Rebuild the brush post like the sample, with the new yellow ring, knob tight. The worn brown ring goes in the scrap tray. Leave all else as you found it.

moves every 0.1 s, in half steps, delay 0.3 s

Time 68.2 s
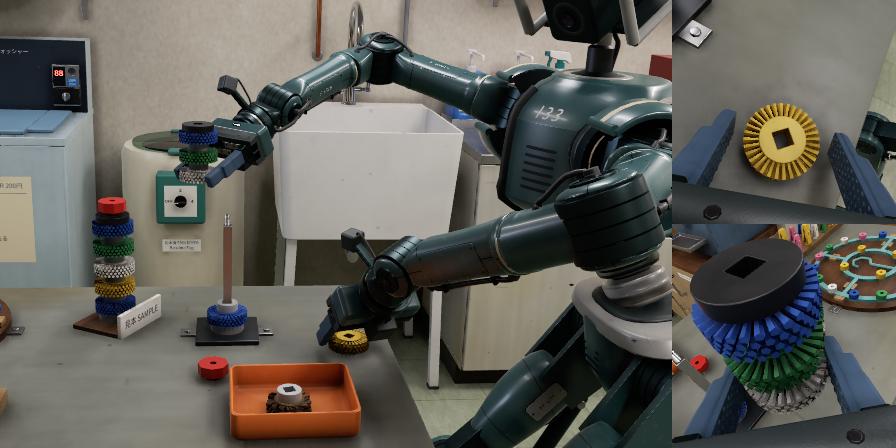C516 R448580572445542428421500561057e522541669 L509628535473572564592500539073e566556446

hold
hold
L500500500500500500460
L500500500500500500460
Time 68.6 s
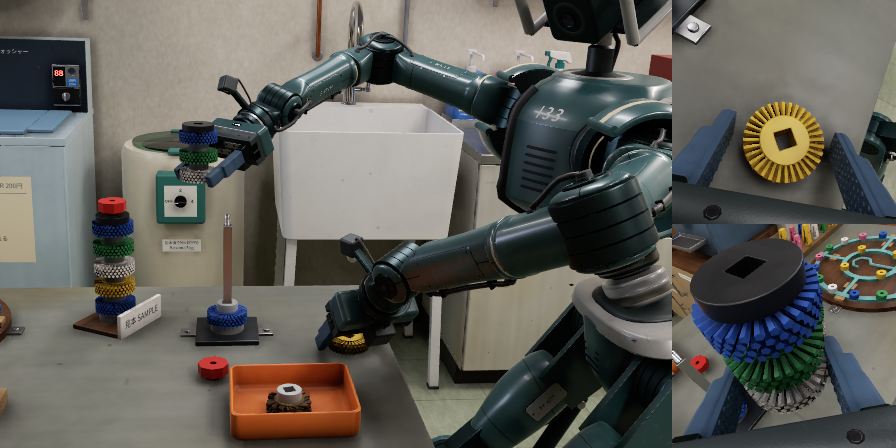C516 R448580572445542428421500561057e522541669 L509629535473572564592500539073e566556446

L500500500500500500460
L500500500500500500460
L500500500500500500490
L500500500500500500490
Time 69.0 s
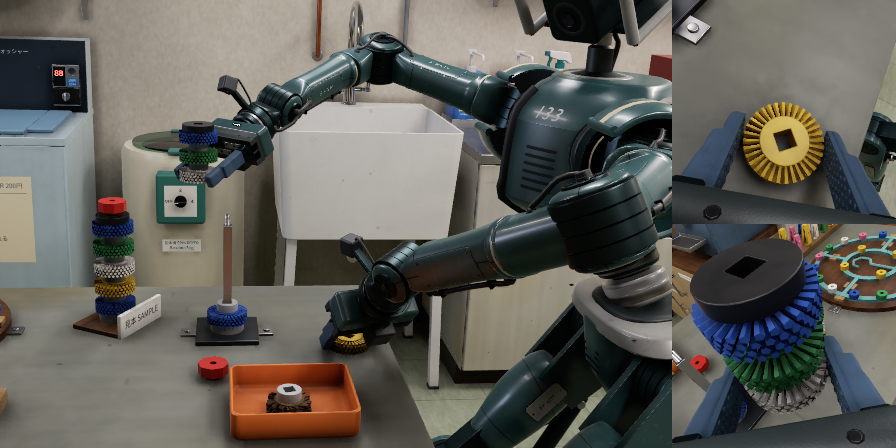C516 R448580572445542428421500561057e522541669 L509629535473572564592500539056e566556446

L500498500500500500490
L500484500
L500466500
L497438500500498500500e514470496
L489414501502492501500
L476404504501482498500
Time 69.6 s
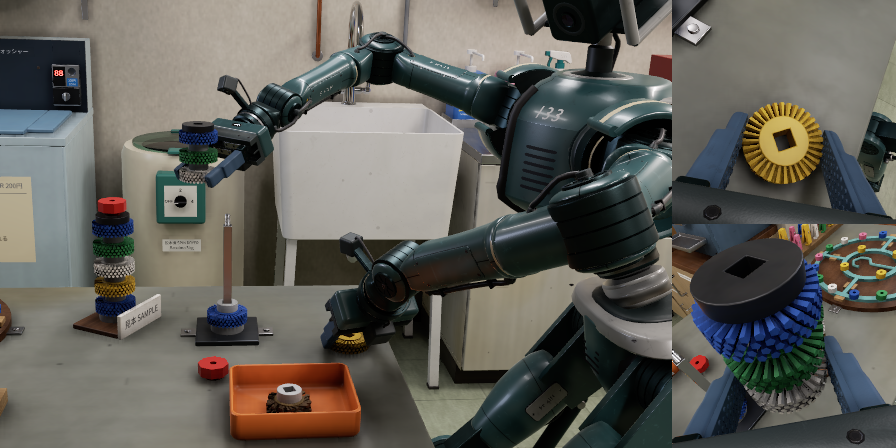C516 R448580572445542428421500561057e523541669 L509628535473572564592500539056e566556446

L464406507501472498500
L455416508501464498500
L450426508500460500500
L448432507501456498500e477444528
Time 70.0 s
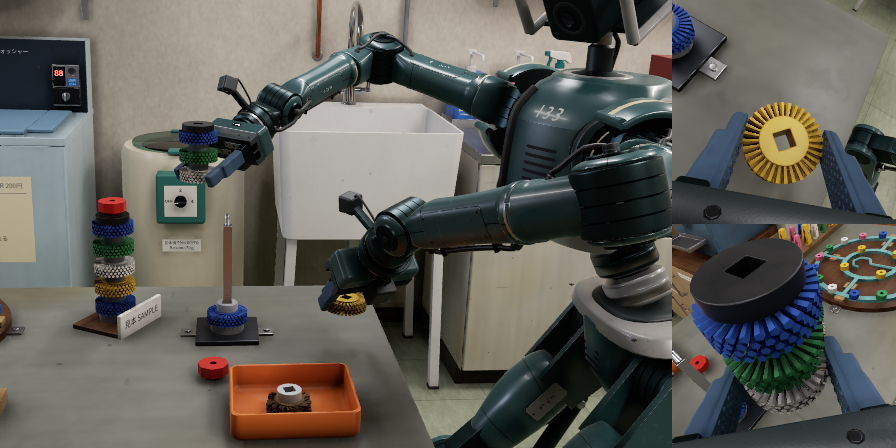C516 R448580572445542428421500561057e522541669 L507612535468572562589500545056e569549445

L447434506501456498500
L447434506500456497500
L444436506500456497500
L433444507501460498500
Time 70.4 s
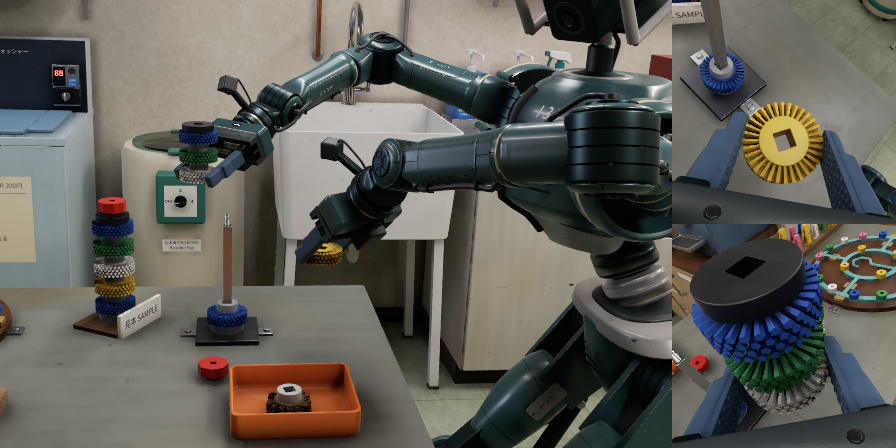C516 R448580572445542428421500561057e522541669 L495594536450572548569500572056e565535451

L420456510500468500500e455464556
L412476514500478500500e449476557
L414492518e449496551
L433502513502496501500e460506537
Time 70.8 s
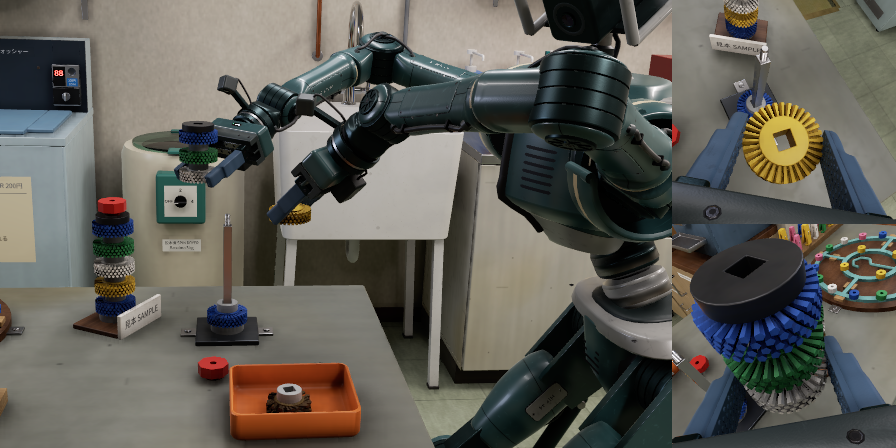C516 R448580572445542428421500561057e522541669 L483582537439572533547500588056e559528458

L457502509
L479500504
L493500502
L500502500
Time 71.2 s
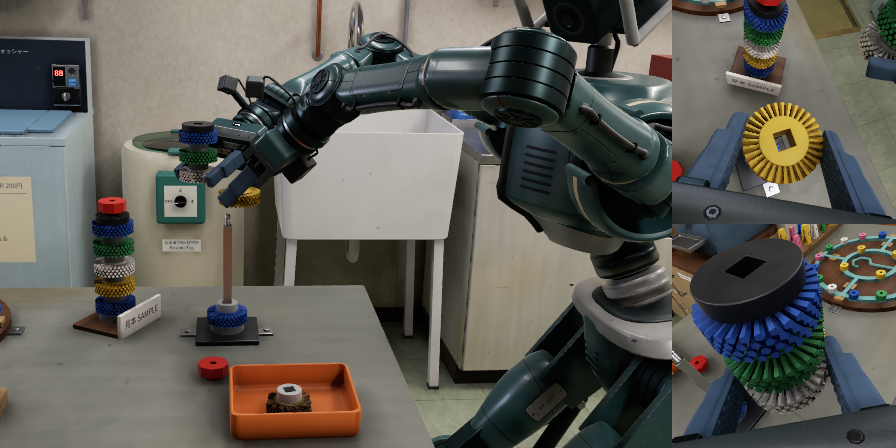C516 R448580572445542428421500561057e523541669 L466579541436572526538500593056e549526469

hold
hold
hold
L500510500
L500518500
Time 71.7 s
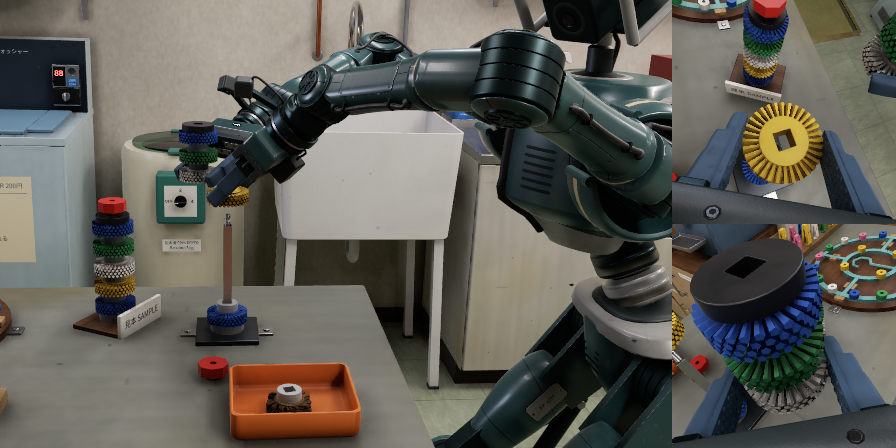C516 R448580572445542428421500561057e522541669 L463579541435572526538500593056e547526470

L500524500
L502526501
L502528501
L500528500
